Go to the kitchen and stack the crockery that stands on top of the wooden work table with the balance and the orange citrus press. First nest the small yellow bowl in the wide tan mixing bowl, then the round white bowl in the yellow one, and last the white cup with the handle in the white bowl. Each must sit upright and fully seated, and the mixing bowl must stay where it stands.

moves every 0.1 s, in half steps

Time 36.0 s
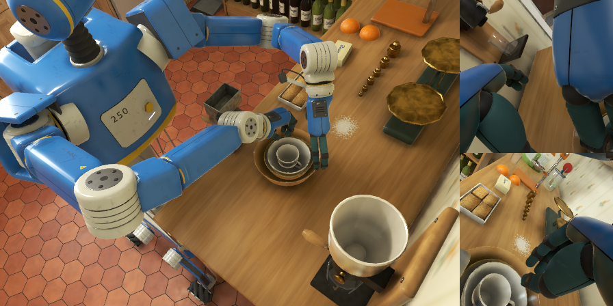C557 R509696392512599510577484561011t515539624i521565626m504564626e433624312 L530695380500600498497502600096t515531612i521376612m504376614e508678477

R496456500e495476503
R497464499m500501500e497484504
R497474499
R497484499
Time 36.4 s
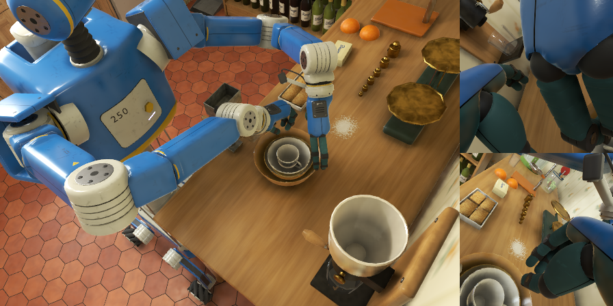C557 R509690392512599510577484561011t515539624i521565626m504565626e432620312 L530695380500600498497502600096t515531612i521376612m504376614e508679477

hold
hold
hold
hold
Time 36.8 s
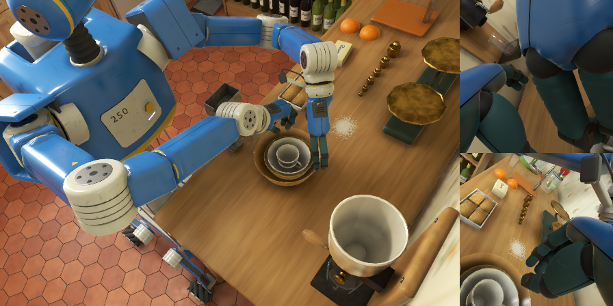C557 R509690391512599510577484561011t515539624i521565626m504565626e432620312 L530695380500600498497502600096t515531612i521376612m504376614e508678477

hold
R496498500
hold
hold
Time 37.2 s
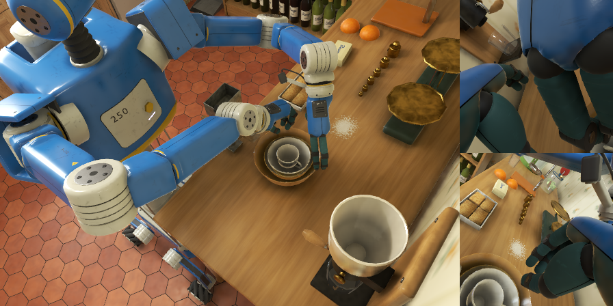C557 R509690392512599511577484561011t515539624i521565626m504565626e432620312 L530695380500600498497502600096t515531612i521376612m504376614e508678477

hold
hold
hold
hold
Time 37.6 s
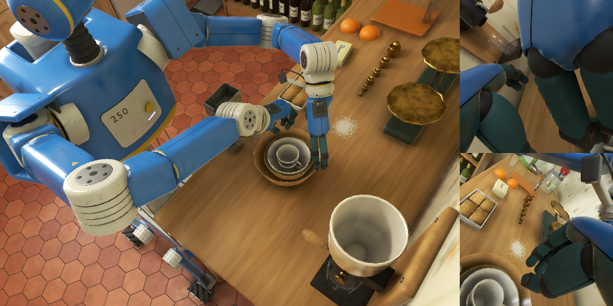C557 R509690391512599511577484561011t515539624i521565626m504565626e432620312 L530695380500600498497502600096t515531612i521376612m504376614e508678477

hold
hold
hold
hold
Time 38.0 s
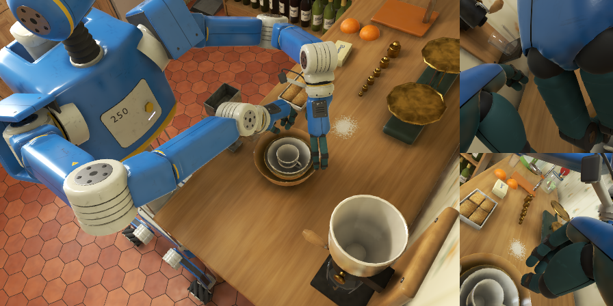C557 R509690391512599511577484561011t515539624i521565626m504565626e432620312 L530695380500600498497502600096t515531612i521376612m504376614e508678477

done
